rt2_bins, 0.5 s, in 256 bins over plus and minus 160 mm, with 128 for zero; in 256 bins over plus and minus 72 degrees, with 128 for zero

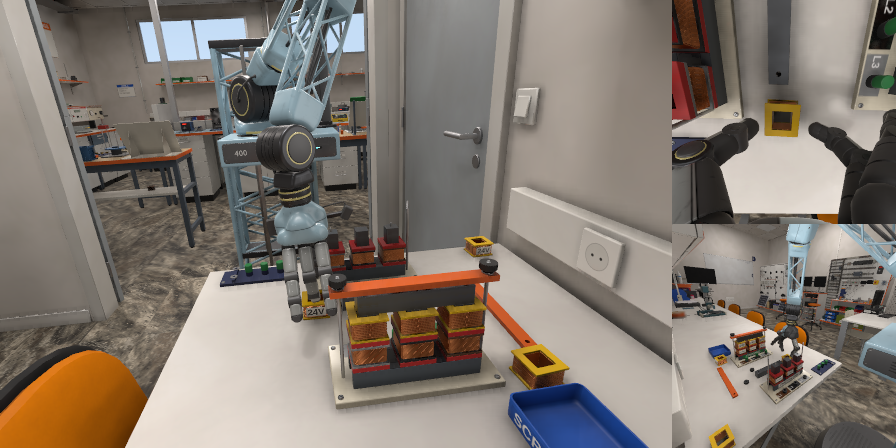R 585 126 72, 0 11 -99, 100 -1 0, 66, tips 0 -46 171, 30 124 157, 0 44 174, -30 124 157. Camera 1231 133 430, -94 7 -34, 9 99 -6

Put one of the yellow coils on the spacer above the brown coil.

0 128 128 93 128 128 128 144 128 128 128 128 128 128 128 128 128 128 128 128
